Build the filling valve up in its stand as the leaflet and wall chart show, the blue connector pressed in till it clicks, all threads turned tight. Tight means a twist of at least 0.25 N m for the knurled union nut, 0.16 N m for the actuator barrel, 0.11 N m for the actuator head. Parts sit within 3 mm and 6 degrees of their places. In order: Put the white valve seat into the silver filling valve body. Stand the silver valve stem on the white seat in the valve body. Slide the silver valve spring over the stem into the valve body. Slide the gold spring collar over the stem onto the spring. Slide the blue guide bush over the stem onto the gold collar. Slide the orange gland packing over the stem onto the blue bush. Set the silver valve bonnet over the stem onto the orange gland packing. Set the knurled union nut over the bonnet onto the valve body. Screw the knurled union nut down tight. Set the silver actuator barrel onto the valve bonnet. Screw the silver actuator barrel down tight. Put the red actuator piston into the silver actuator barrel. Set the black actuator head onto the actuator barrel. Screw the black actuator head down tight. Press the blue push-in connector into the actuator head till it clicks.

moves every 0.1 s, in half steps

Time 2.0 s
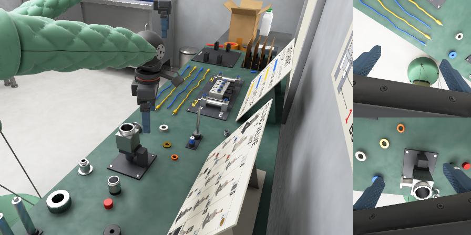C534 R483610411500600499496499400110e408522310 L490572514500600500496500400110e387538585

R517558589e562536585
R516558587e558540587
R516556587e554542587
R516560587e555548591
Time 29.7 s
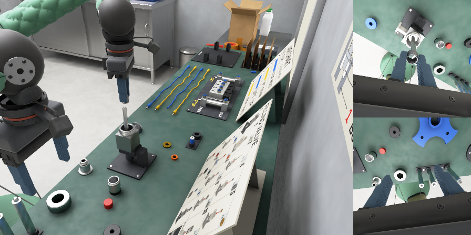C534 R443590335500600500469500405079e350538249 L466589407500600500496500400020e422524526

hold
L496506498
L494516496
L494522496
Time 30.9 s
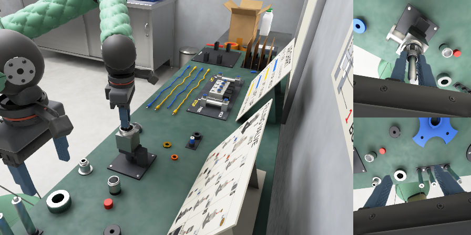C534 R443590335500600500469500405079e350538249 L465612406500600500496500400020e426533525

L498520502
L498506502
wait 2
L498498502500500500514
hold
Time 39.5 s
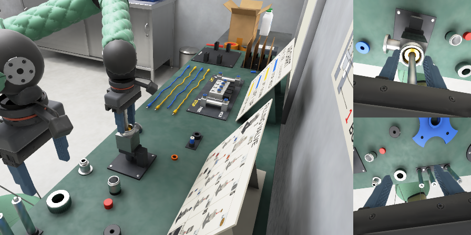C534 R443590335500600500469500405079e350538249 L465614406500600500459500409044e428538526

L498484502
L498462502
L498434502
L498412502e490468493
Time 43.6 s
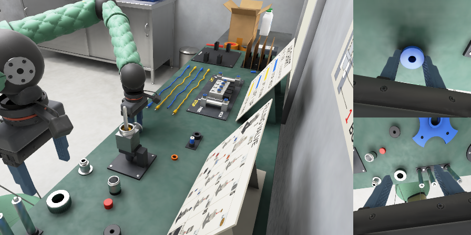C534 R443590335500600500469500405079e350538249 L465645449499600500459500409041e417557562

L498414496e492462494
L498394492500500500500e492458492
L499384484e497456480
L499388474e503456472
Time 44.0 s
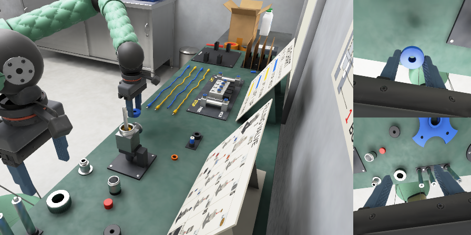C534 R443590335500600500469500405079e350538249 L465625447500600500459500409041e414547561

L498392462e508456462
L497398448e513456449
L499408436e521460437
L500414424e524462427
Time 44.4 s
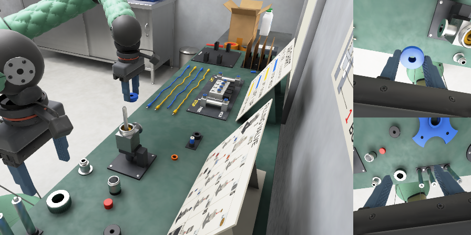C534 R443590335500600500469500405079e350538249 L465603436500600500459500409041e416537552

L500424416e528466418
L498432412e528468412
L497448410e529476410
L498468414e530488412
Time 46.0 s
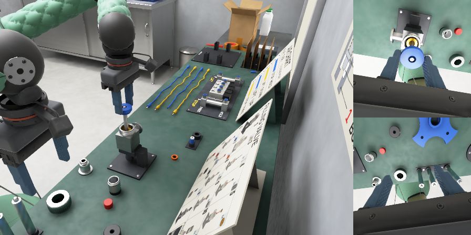C534 R443590335500600500469500405079e350538249 L465598406500600500458500409041e425532526

L498554502
L498550502
L498540502
L498526502
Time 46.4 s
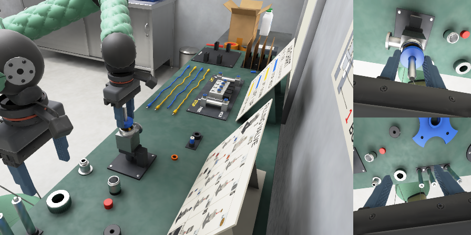C534 R443590335500600500469500405079e350538249 L465609406500600500459500409041e428537526

L498518502
L498514502
hold
hold
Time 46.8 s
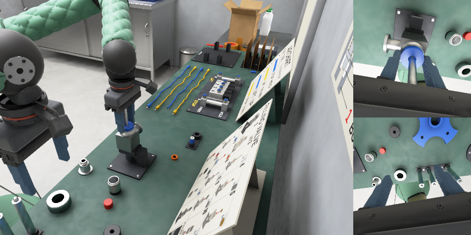C534 R443590335500600500469500405079e350538249 L465614406500600500459500409041e428538526

hold
L496498502500500500515
hold
hold
hold
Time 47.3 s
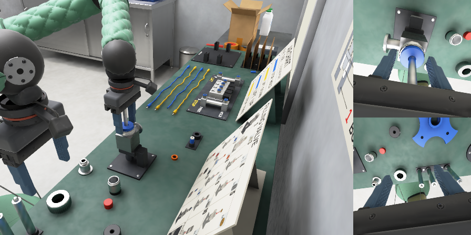C534 R443590335500600500469500405079e350538249 L465614406500600500459500409056e428538526

hold
hold
L498484502e501498490
L498462502e497488490
L498434500e494478492
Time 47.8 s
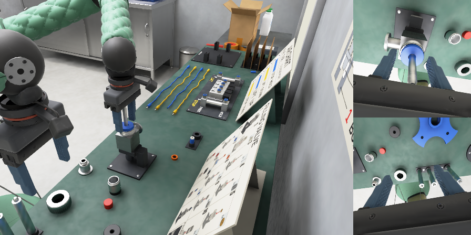C534 R443590335500600500469500405079e350538249 L465612406499600500459500409056e427536526

L500412500e490470493
L502412502
L508424504500502500500
L522454505500508500500
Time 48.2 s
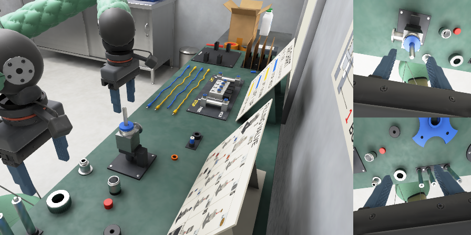C534 R443590335500600500469500405079e350538249 L466594406500600500458500409056e424530526

L542482508500514500500
L559512511500518500486e519528481
L563546511500520500500e525542481
L561570511500520498500e531556480
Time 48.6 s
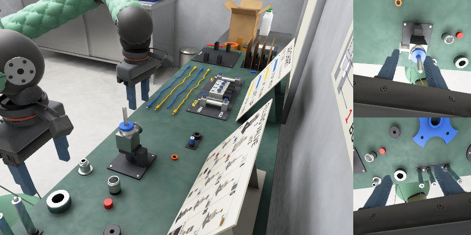C534 R443590335500600500469500405079e350538249 L478596408499600500447500415042e427534524

L555584511500518498500e531562482
L555590511500516498500e531564480
L551592509500516500500e531568478
L549594510500516500500e529568479
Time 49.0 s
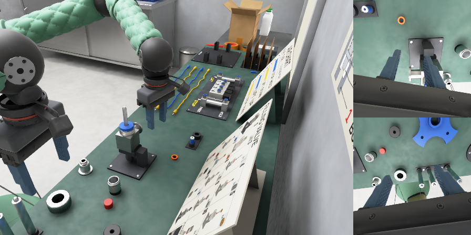C534 R443590335500600500469500405079e350538249 L490615410499600500437500423042e432546522

L546594508498514498500e527568477
L544592508498514498500e525568477
L540590508500514498500e523566475
L530578506500510498500e521558473
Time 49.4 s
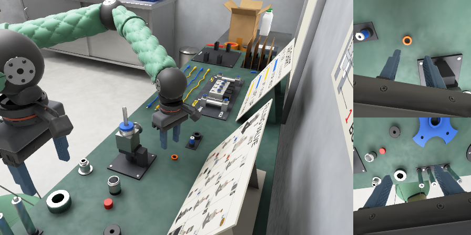C534 R443590335500600500469500405079e350538249 L499636411500600500429500430042e436558519

L518560503500506500500e515546477
L508536504
hold
L500500502
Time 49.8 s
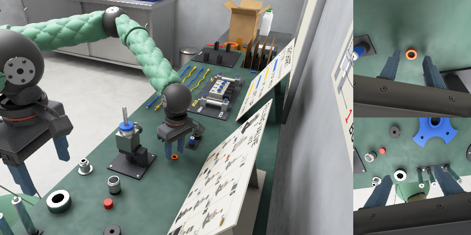C534 R443590335500600500469500405079e350538249 L502645411499600500427500432042e438563518

hold
hold
L498506502
L498514504
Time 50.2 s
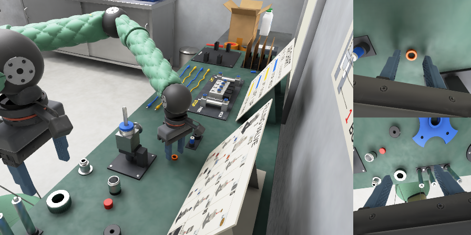C534 R443590335500600500469500405079e350538249 L502646411499600500427500432042e438564518

L498518504
L498514502
L498508502
hold
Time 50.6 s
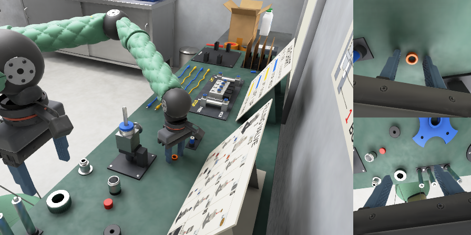C534 R443590335500600500469500405079e350538249 L503649412499600500427500432042e438566518

L498496502500500498460
L496496502500500500460
L498498502500500500460
L498498502500500500465
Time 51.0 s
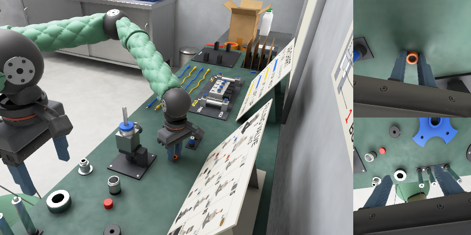C534 R443590335500600500469500405079e350538249 L502649412500600500427500432021e438566518

hold
hold
L498494502
L496474502
L490450501e498482494
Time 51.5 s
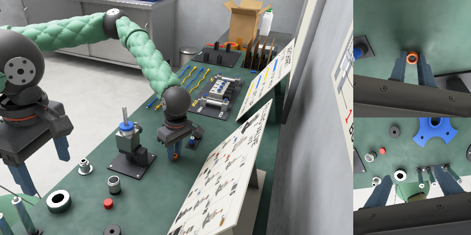C534 R443590335500600500469500405079e350538249 L502646412500600500427500432021e438565518

L476422497e494466498
L464406496e490458503
L456398496e488456505
L454398494e486454503
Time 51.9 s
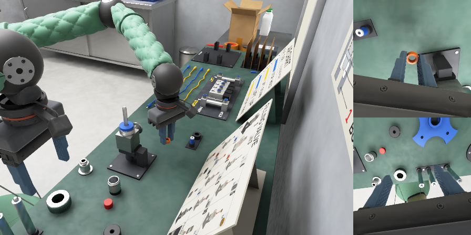C534 R443590335500600500469500405079e350538249 L496630411500600500427500432021e435555521

L450396495e486456503
L450398495e486458501
L450398495e486458501
L446400493e484456499
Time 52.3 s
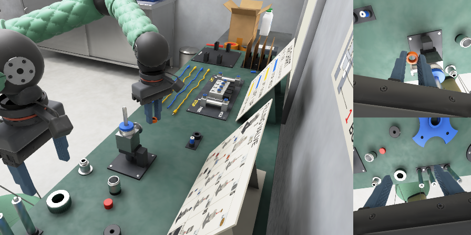C534 R443590335500600500469500405079e350538249 L484606409500600500427500432021e431543523

L442404493e484458499
L440416493e484464501
L438436493e488472499
L440466493e494486498
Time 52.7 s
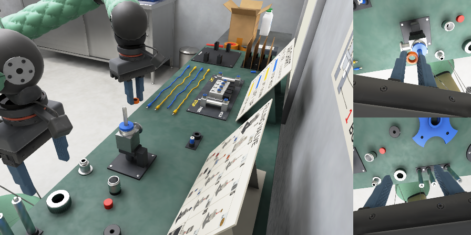C534 R443590335500600500469500405079e350538249 L472591407500600500427500432021e426533525

L450496495e500500498
L464512498e504508498
L480512501
hold
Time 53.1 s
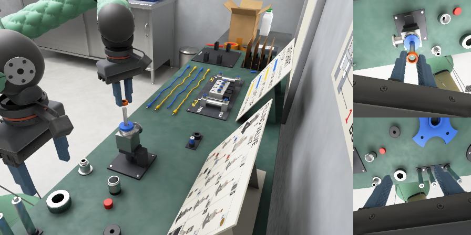C534 R443590335500600500469500405079e350538249 L465593406500600500427500432021e425532526

hold
hold
L496508502
L496520502
L498532502
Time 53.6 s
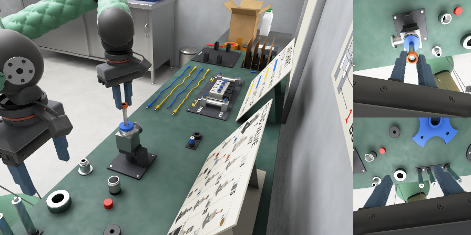C534 R443590335500600500469500405079e350538249 L465596406500600500427500432021e426533527

L500538502
L498548502e516528493
L498550502e514526493
L496542502e514526493
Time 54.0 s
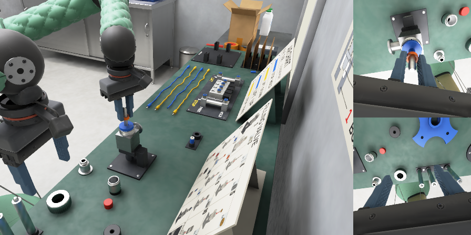C534 R443590335500600500469500405079e350538249 L465606406500600500427500432021e428537527

L496530502e512524493
L498520502e510520494
L498516502e510516492
hold
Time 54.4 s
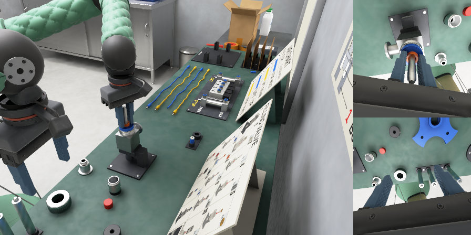C534 R443590335500600500469500405079e350538249 L465611406500600500427500432021e429540527

L498500502
hold
hold
L498498502500500500514
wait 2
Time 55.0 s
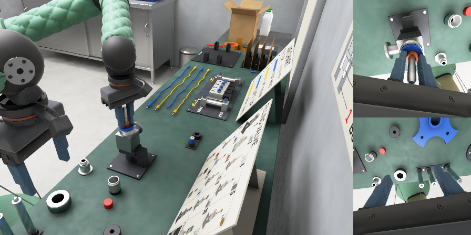C534 R443590335500600500469500405079e350538249 L465611406500600500427500432033e429540527

hold
hold
hold
L498484502
L498462502
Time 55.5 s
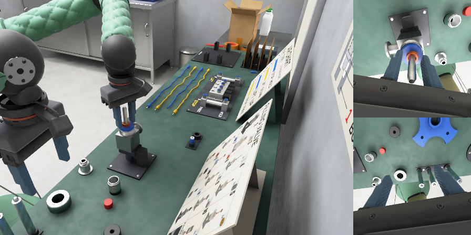C534 R443590335500600500469500405079e350538249 L465610406500600500427500432035e429540527

L498434502
L498412502e490470493
L494402500e487464489
L488404499e487466487
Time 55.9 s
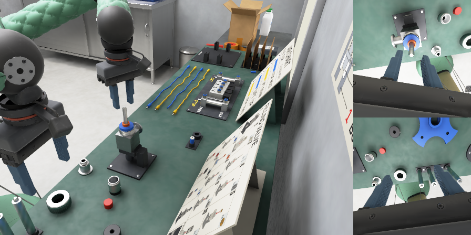C534 R443590335500600500469500405079e350538249 L465592406500600500427500432035e426533527

L478424495e491474486
L463456490e495482488
L451498486500500500515e503498488
L445536483e509512490
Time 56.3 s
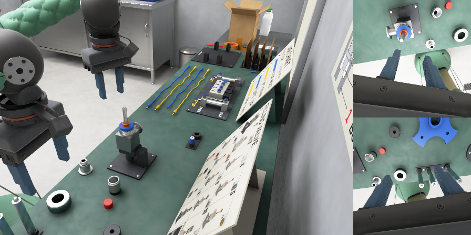C534 R443590335500600500469500405079e350538249 L458585404500600500427500432043e423527526

L441566483e515524487
L441582483e521532483
L447588487e523536485
L449590487e525540481
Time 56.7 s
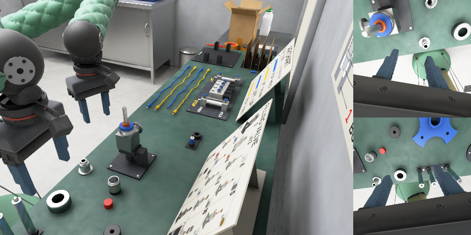C534 R443590335500600500469500405079e350538249 L447601400500600501427500432050e426532524

L451594486e525540479
L453594486e525542477
L457590488e525542475
L459590490e525544473
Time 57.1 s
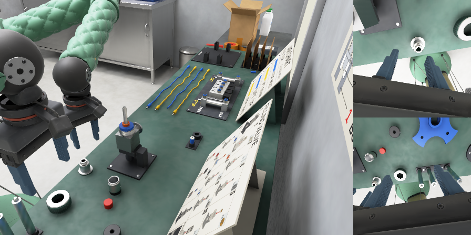C534 R443590335500600500469500405079e350538249 L437622397500600500427500432050e430539520

L468578492e523542477
L478560497e519540481
L488534499e511524489
L494514500
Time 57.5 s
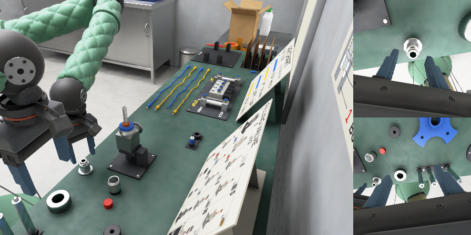C534 R443590335500600500469500405079e350538249 L432636395500600500427500432050e433544516

hold
L498496502
hold
hold
L498508502
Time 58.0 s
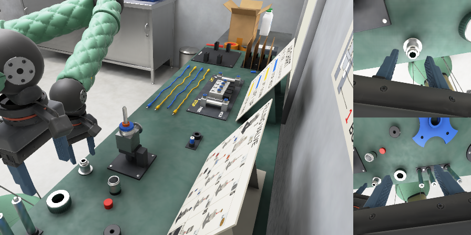C534 R443590335500600500469500405079e350538249 L432636395500600500427500432050e433545516

L498522500
L496530500
L498530500
L498526502
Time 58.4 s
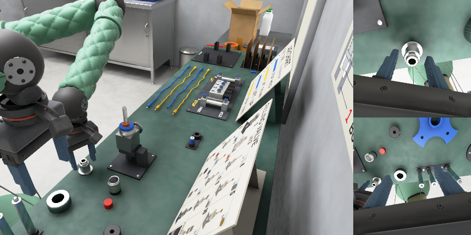C534 R443590335500600500469500405079e350538249 L432643395500600500427500432050e435548515

L498522502
L498512502
L498502502
hold
L498496502500500500460
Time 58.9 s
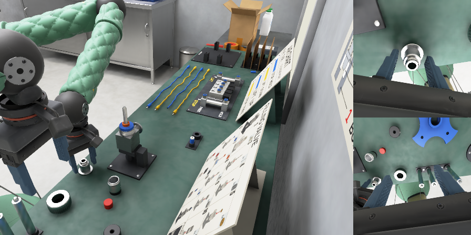C534 R443590335500600500469500405079e350538249 L432645395500600500427500432050e435550515

L498498502500500500460
L498498502498500500460
L498498502498500500460
L498496502500500500470
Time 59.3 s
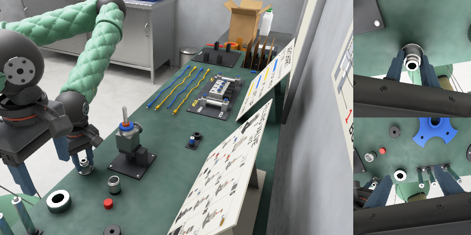C534 R443590335500600500469500405079e350538249 L432645395499600500427499432030e435551515

hold
R491498512 L498484500
R478502531 L500460502e496484498
R464512550 L500432504e488466505
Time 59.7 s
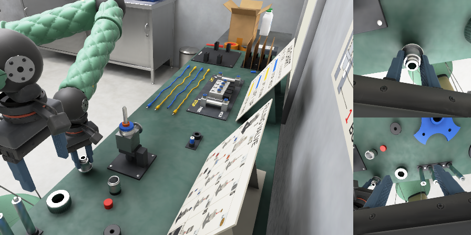C534 R441591339500600500469500405079e351537249 L432641395499600500427500432030e435548516

R453528568500500500500 L502404504
R450546575 L506392504
R452560571e533496516 L514390505e483460511
R455574564e537498516 L524390509e481460513
